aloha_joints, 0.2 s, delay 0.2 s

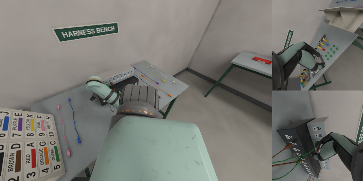R joints 0 20 26 130 32 -136 50, 273 -525 174, -36 -39 -85, 74 -68 0, 12, tips 13 22 104, 13 57 105, 5 36 62. L joints 66 87 -51 105 112 -68 6, 500 326 352, 17 18 -97, -72 70 0, 15, tips 13 -20 104, 13 -59 105, 5 -36 62. Torso joints 359. Base. Head -83 45. Camera 16 -80 642, 6 -70 -71, -99 -12 3
[1.156, 1.525, -0.888, 1.837, 1.959, -1.195, 0.112, 0.19, 0.013, -0.020, 0.104, 0.013, -0.059, 0.105, 0.005, -0.036, 0.062, -0.003, 0.354, 0.454, 2.264, 0.552, -2.374, 0.872, 0.15, 0.013, 0.022, 0.104, 0.013, 0.057, 0.105, 0.005, 0.036, 0.062, 0.359, 0.000, 0.000, 0.000, -1.451, 0.791]

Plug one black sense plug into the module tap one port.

[1.155, 1.526, -0.888, 1.839, 1.957, -1.194, 0.112, 0.19, 0.013, -0.019, 0.105, 0.013, -0.058, 0.105, 0.005, -0.037, 0.062, -0.186, 0.339, 0.651, 2.197, 0.510, -2.275, 0.996, 0.19, 0.012, 0.020, 0.104, 0.012, 0.059, 0.105, 0.005, 0.036, 0.062, 0.359, 0.000, 0.000, 0.000, -1.450, 0.791]
